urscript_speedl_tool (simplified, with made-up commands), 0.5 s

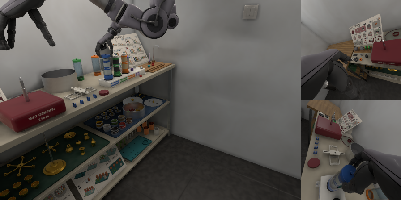R -293 230 1189, 0 100 0, -96 0 -28, 51, tips 17 14 125, 24 81 126, 5 81 125, -12 41 57, -27 38 53. L -355 67 559, 0 100 0, 98 0 18, 96, tips 15 12 123, 26 -105 124, 5 -106 125, -16 -106 122, -40 -102 103. Base. Camera 1252, -1 42 91, 100 3 0

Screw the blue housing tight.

right: speedl(in_tool([0.001, 0.000, 0.000, 0.02, -0.01, 1.90]), a=5)
right: rq_move(158)
right: set_thumb([-0.003, 0.001, -0.002])
right: set_index([0.000, 0.000, 0.000])
right: set_middle([0.000, 0.000, 0.000])
right: set_ring([0.000, 0.003, -0.003])
right: set_little([-0.001, 0.003, -0.003])
left: speedl(in_tool([0.000, 0.000, 0.000, 0.00, 0.00, 0.00]), a=5)
left: rq_move(0)
left: set_thumb([0.000, 0.000, 0.000])
left: set_index([0.000, 0.000, 0.000])
left: set_middle([0.000, 0.000, 0.000])
left: set_ring([0.000, 0.000, 0.000])
left: set_little([0.000, 0.000, 0.000])
set_base([0.000, 0.000, 0.000])
